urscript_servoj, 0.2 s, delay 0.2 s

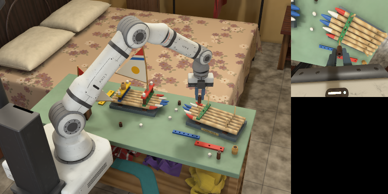R joints 32 43 85 0 52 -58, 586 -321 180, 0 1 -100, 44 -90 -1, 16. Torso joints 568. Camera -648 -779 1154, 69 42 -59, 48 -87 -6
servoj([0.5504, 0.7587, 1.4775, 0.0048, 0.9096, -1.0095])
rq_move(219)
set_torso([0.568])

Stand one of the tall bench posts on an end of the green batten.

servoj([0.5521, 0.7920, 1.4924, 0.0052, 0.8625, -1.0114])
rq_move(255)
